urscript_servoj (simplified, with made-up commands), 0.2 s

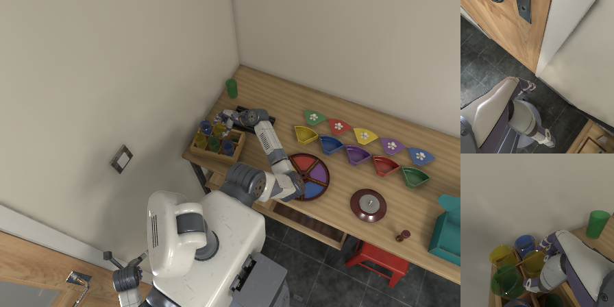R joints -17 26 44 96 73 -62 5, 413 -510 106, 38 60 -71, 84 -54 0, 45, tips 15 6 124, 15 88 126, 7 44 70, -10 41 61, -22 40 55. L joints -6 33 -26 135 22 -92 122, 355 129 96, 12 -71 -70, -34 -69 64, 96, tips 15 12 123, 21 -106 124, 4 -106 125, -13 -107 122, -28 -104 102. Torso joints 850. Base. Camera -182 72 1430, 32 -33 -89, -84 -53 -10
right: servoj([-0.3050, 0.4452, 0.7676, 1.6760, 1.2828, -1.0811, 0.0818])
right: rq_move(135)
right: set_thumb([0.015, 0.006, 0.124])
right: set_index([0.015, 0.088, 0.126])
right: set_middle([0.007, 0.044, 0.070])
right: set_ring([-0.010, 0.041, 0.061])
right: set_little([-0.022, 0.040, 0.055])
left: servoj([-0.1113, 0.5748, -0.4624, 2.3543, 0.3826, -1.5980, 2.1257])
left: rq_move(0)
left: set_thumb([0.015, 0.012, 0.123])
left: set_index([0.021, -0.106, 0.124])
left: set_middle([0.004, -0.106, 0.125])
left: set_ring([-0.013, -0.107, 0.122])
left: set_little([-0.028, -0.104, 0.102])
set_torso([0.850])
set_base([0.000, 0.000, 0.0000])

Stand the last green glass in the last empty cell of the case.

right: servoj([-0.3111, 0.4622, 0.7808, 1.7089, 1.2806, -1.1009, 0.1235])
right: rq_move(136)
right: set_middle([0.007, 0.043, 0.074])
right: set_ring([-0.010, 0.041, 0.063])
right: set_little([-0.022, 0.040, 0.056])
set_base([0.000, 0.000, -0.0002])
